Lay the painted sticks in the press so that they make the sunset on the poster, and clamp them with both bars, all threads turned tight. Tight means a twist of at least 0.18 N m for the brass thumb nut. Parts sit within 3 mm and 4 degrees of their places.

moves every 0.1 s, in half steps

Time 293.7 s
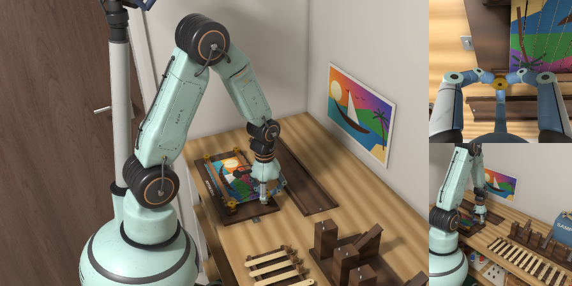C532 R515718510501600500536500593020t500481632i515510632m485509631e480580488

R498500499500612500500
R498500499500612500500
R498498499500610500500
R498500499500610500500
R497500500500612500500
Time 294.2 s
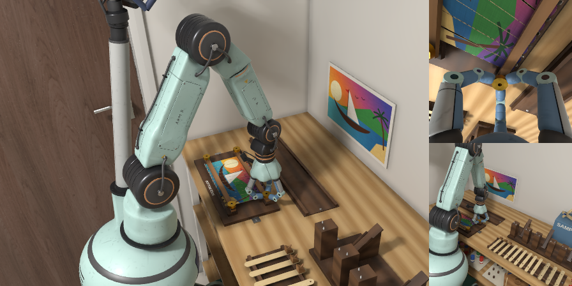C532 R515719510500600499599500514020t500481632i515510632m485509631e480580489

R497498500501610498500
R499500502501610498500
R499500502500610500500
R499498502500612500500
R499500502500612500500
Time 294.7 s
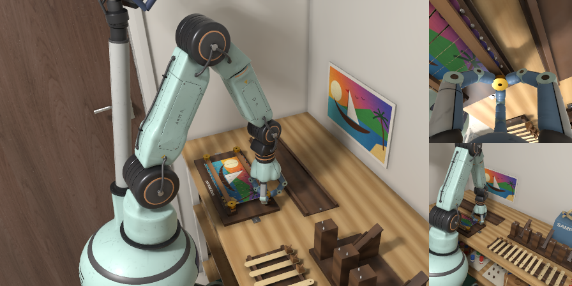C532 R515719510500600500562500421020t500481632i515510632m485509632e480580488

R499500502500610500500
R499500502500610500500
R500500503500612500500
R500500503498610499500t500507496i489493493m509494494
R500500503498610499500t500502499i496497498m503498498
